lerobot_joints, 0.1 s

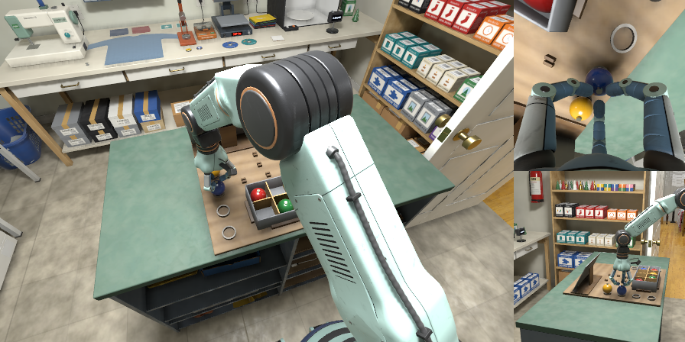R joints -18 38 85 -3 51 -71, 529 172 933, -1 -1 -100, -1 100 -1, 21, tips 0 -19 133, 16 9 133, -16 9 133. Torso joints 289. Base. Camera 45 187 1536, 62 -19 -76, -30 -95 0
{"j1.pos": -17.8, "j2.pos": 37.8, "j3.pos": 85.1, "j4.pos": -3.0, "j5.pos": 51.1, "j6.pos": -71.3, "grip.pos": 15, "thumb_x.pos": 0.0, "thumb_y.pos": -18.6, "thumb_z.pos": 132.8, "index_x.pos": 16.4, "index_y.pos": 9.3, "index_z.pos": 132.9, "middle_x.pos": -16.4, "middle_y.pos": 9.2, "middle_z.pos": 132.7, "t1.pos": 288.6, "forward.pos": 0.0, "left.pos": 0.0, "turn_left.pos": 0.0}

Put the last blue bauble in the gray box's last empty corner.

{"j1.pos": -17.7, "j2.pos": 37.9, "j3.pos": 85.2, "j4.pos": -2.9, "j5.pos": 50.7, "j6.pos": -71.4, "grip.pos": 13, "thumb_x.pos": 0.0, "thumb_y.pos": -15.6, "thumb_z.pos": 132.9, "index_x.pos": 13.9, "index_y.pos": 7.8, "index_z.pos": 132.8, "middle_x.pos": -14.0, "middle_y.pos": 8.1, "middle_z.pos": 132.7, "t1.pos": 288.5, "forward.pos": 0.0, "left.pos": 0.1, "turn_left.pos": 0.0}
